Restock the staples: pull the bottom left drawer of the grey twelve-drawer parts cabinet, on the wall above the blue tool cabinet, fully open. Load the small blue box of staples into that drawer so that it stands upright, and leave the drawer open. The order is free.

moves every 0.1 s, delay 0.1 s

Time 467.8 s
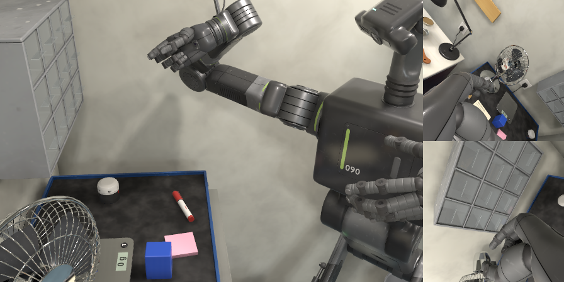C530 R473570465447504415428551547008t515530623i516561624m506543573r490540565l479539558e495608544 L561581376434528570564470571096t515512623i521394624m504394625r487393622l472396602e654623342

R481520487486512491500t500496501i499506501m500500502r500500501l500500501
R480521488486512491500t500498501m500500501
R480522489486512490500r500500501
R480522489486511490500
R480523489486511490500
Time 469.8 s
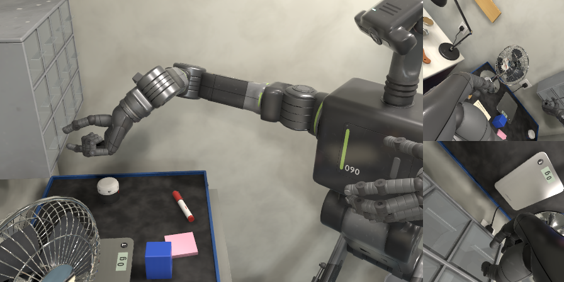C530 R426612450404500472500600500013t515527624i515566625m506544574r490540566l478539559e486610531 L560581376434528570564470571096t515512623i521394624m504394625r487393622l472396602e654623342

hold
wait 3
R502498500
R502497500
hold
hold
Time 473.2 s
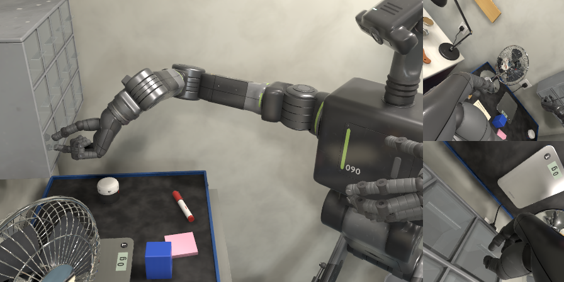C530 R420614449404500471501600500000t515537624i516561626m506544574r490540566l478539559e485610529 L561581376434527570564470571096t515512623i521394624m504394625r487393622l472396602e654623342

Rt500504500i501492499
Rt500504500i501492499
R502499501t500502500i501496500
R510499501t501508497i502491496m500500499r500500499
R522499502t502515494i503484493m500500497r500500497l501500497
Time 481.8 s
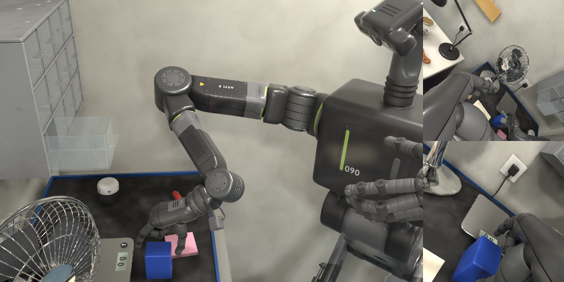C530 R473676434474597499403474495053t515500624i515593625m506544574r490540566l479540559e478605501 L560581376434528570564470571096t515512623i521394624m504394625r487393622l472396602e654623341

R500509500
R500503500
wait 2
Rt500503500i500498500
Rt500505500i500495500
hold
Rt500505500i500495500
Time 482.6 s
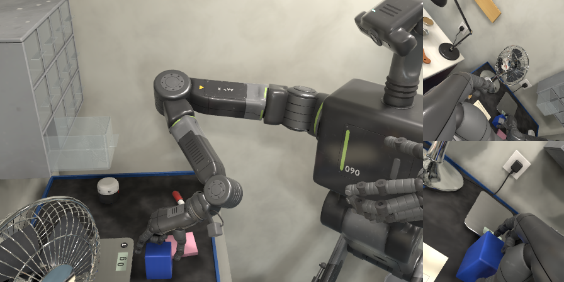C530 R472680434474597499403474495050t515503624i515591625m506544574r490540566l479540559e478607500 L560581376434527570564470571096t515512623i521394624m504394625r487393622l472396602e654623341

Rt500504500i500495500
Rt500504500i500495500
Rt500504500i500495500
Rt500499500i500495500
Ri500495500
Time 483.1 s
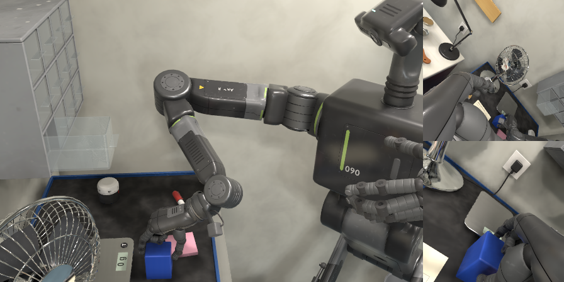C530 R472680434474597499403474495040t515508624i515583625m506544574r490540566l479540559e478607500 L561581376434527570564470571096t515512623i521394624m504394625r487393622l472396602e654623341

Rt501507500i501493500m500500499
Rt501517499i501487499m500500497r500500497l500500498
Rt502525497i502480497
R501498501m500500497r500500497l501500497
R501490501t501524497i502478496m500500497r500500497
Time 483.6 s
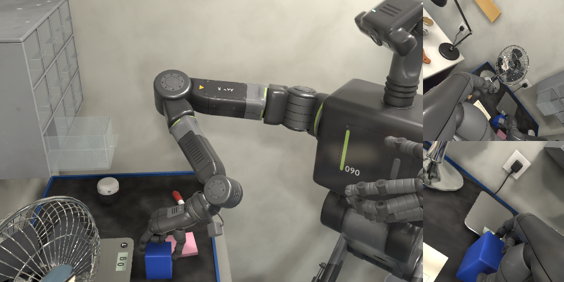C530 R472680434474597499403474495038t515510624i515581626m506544572r490540563l479540557e478607501 L560581376434527570564470571096t515512623i521394624m504394625r487393622l472396602e654623341

R500481500m500500497l501501498
R500471501m500500497r500500497l500500498e502484510
R500464503m500500497r500500497l500500498
R499455504
R498449506m500500497r500501497l500501498
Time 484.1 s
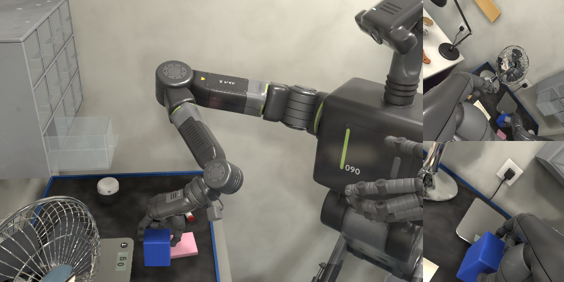C530 R472668435474597499403474495038t515510624i515580625m506544567r490540560l479540554e479602504 L560581376434527570564470571096t515512623i521394624m504394625r487393622l472396602e654622342

R497444507
R497442507
R498443506m500501498r500501499l500501498
R498444506
R498443506e508482512
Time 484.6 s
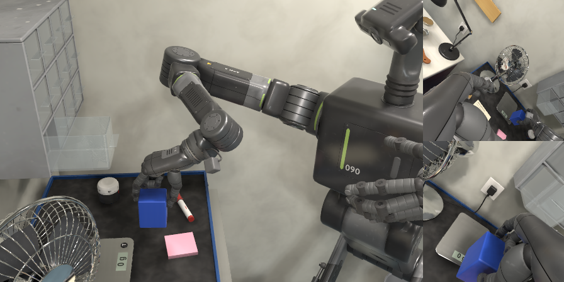C530 R470640438474597499403474495038t515509624i515580625m506544564r490541557l478541552e482595514 L560581376434527570564470571096t515512623i521394624m504394625r487393622l472396602e654622342

R497443506r500501499e508482510
R497442506e507483508
R497444506e507483504
R496444507
R494444507
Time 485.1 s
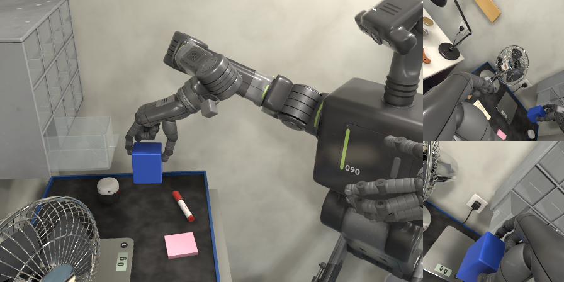C530 R469612441475597499403474495038t515509624i515580625m506545563r490542556l478542551e486586518 L560581376434527570564470571096t515512623i521394624m504394625r487393622l472396602e654622342

R490444508
R485446508
R479449509500499501500
R473455510
R464469510500499501500e503496504
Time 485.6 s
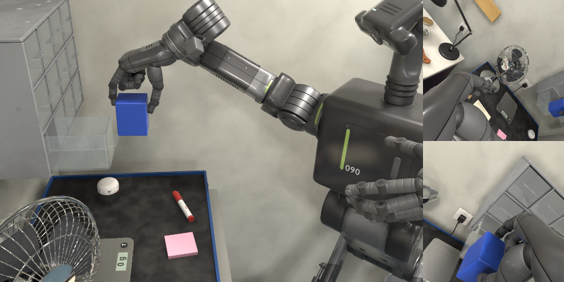C530 R461586445475597499403474494038t515509624i515580625m506545563r490542556l478542551e489579518 L561581376434527570564470571096t515512623i521394624m504394625r487393622l472396602e654622342

R456484510499499500500e501502505
R454499509499499500500
R457509508500499501500
R466511506500499501500
R477507504
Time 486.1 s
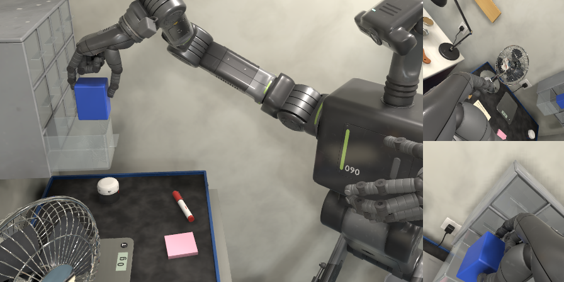C530 R440583450475597498404475492038t515509624i515580625m506545563r490542556l478542551e489580520 L560581376434528570564470571096t515512623i521394624m504394625r487393622l472396602e654623342

R489503502
hold
hold
hold
R502498500500500501500
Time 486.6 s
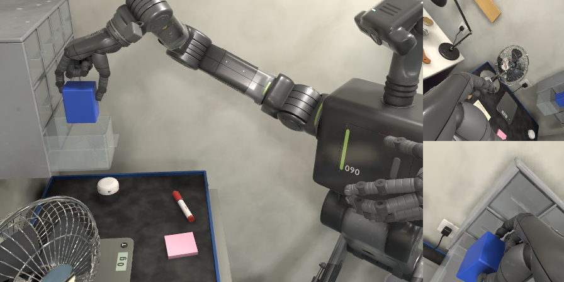C530 R435584451475597498404475492038t515509624i515580625m506545563r490542556l478542551e488583520 L560581376434528570564470571096t515512623i521394624m504394625r487393622l472396602e654623342

hold
hold
R502509499500499500500
R503520499
R502528499
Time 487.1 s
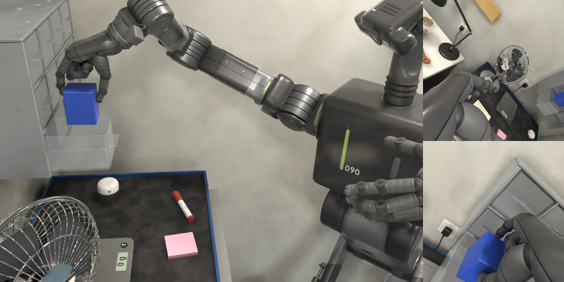C530 R435587450474597498404474491038t515509624i515580625m506545563r490542556l478542551e488583521 L560581376434527570564470571096t515512623i521394624m504394625r487393622l472396602e654623342

R500528499
R496526499
R493522499
R492518499
R493516499
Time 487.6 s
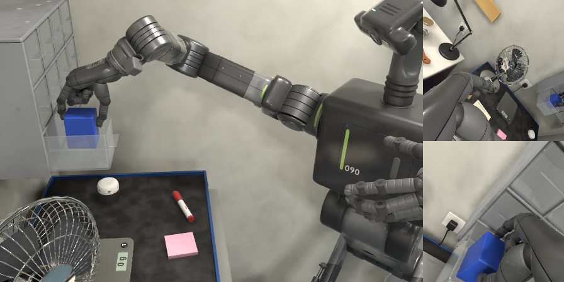C530 R433600450474597498404474491038t515509624i515580625m506545563r490542556l478542551e487590524 L560581376434528570564470571096t515512623i521394624m504394625r487393622l472396602e654623342

R494514499
R496512500
R498509500
R499508500
R500506500e501500503
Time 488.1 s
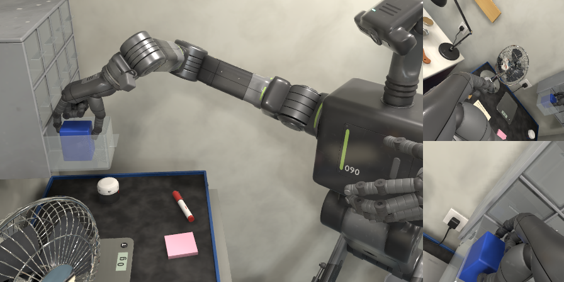C530 R430607450474597498404474491038t515509624i515580625m506545563r490542556l478542551e486593525 L560581376434528570564470571096t515512623i521394624m504394625r487393622l472396602e654623342

R501506500
Rt503524497r499501500
hold
R501500500
hold
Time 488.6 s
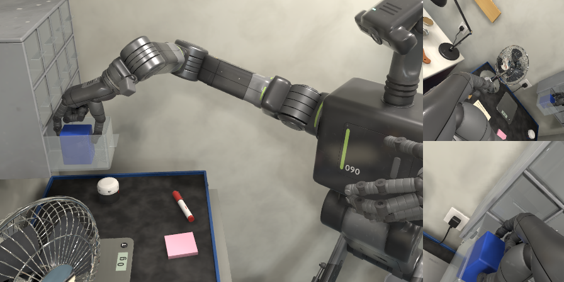C530 R430609450474597497404474491038t515510624i515580625m506545563r490543556l478542551e487593526 L560581376434528570564470571096t515512623i521394624m504394625r487393622l472396602e654622342

hold
Rt501512499i501489499
Rt501500500i500499500
Rt500499500i500501500
R501500500t500498500i500501500
Rt500498500i500501500
Rt500497500i500502500
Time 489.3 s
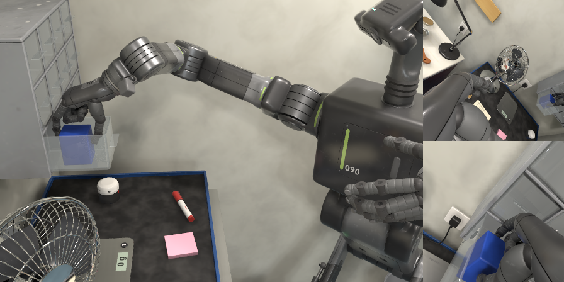C530 R430610450474597498404474491041t515508624i515584625m506545563r490543556l478542551e487593526 L560581376434528570564470571096t515512623i521394624m504394625r487393622l472396602e654622342

Rt500496500i500506500m500499504r500498503l500499503
Rt500498500m500498507r501497504
Ri501503500m500498508r500498506l501498506
Rt500501500m500500506l501499503
R501496500i500499500m500501504r500500503
R502491500m500501503r500500502l500500502
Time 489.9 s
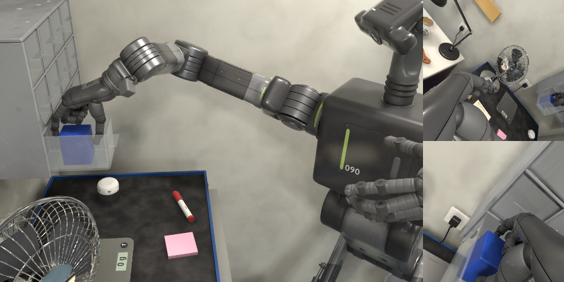C530 R430610450474597498404474491046t515505624i515589625m506543571r490540562l478540556e487594526 L560581376434528570564470571096t515512623i521394624m504394625r487393622l472396602e654622342

R505485500r500500502
R507481500r500500502
R511477500r500500502l500500502
R516473501
R521471503500500503500
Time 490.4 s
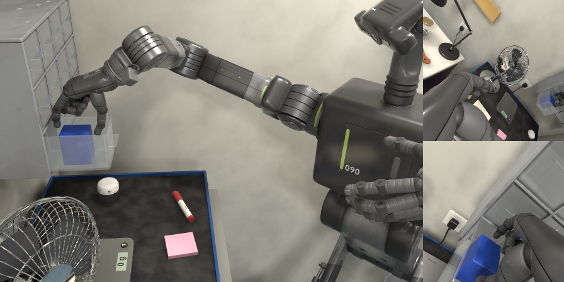C530 R432603450474597497404474491046t515505624i515588625m506544574r490540565l478540558e487591525 L560581376434528570564470571096t515512623i521394624m504394625r487393622l472396602e654622342

R525472506499500508500
R528475508499500514500
R528479510499500518500l501499500
R527481511498500520500
R526482511498501520500
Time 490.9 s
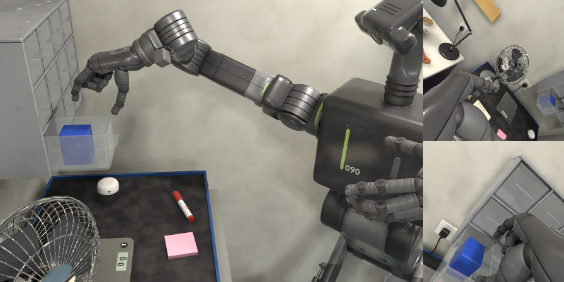C530 R443590453458591496410458492046t515505624i515588625m506544574r490540566l478539559e489590528 L560581376434527570564470571096t515512623i521394624m504394625r487393622l472396602e654622342

R525483510498501520500
R524484510499500519500
R520487508499500516500
R515490506499500511500
R509494503499501507500
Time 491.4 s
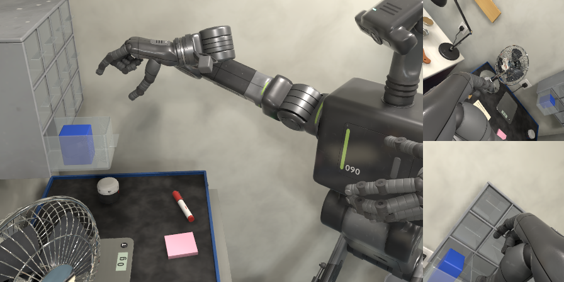C530 R454582458430572494429430494046t515505624i515588625m506544574r490540566l479539559e490594534 L561581376434527570564470571096t515512623i521394624m504394625r487393622l472396602e654622342

R504497501
R501499500
hold
hold
hold
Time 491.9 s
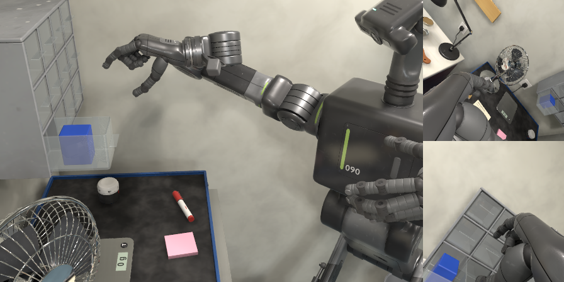C530 R456580459426567494433426495046t515505624i515588625m506544574r490540566l479539559e490595534 L561581376434528570564470571096t515512623i521394624m504394625r487393622l472396602e654622342

hold
hold
hold
hold
hold
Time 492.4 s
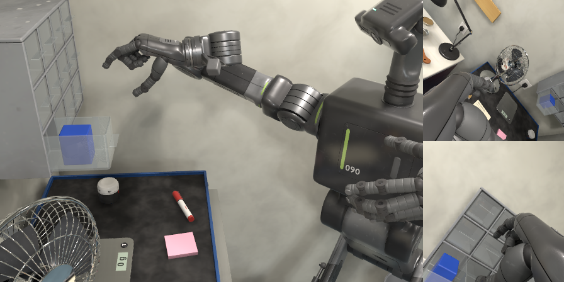C530 R456580459426567494433426495046t515505624i515588625m506544574r490540566l479539559e490595534 L561581376434528570564470571096t515512623i521394624m504394625r487393622l472396602e654622342

done
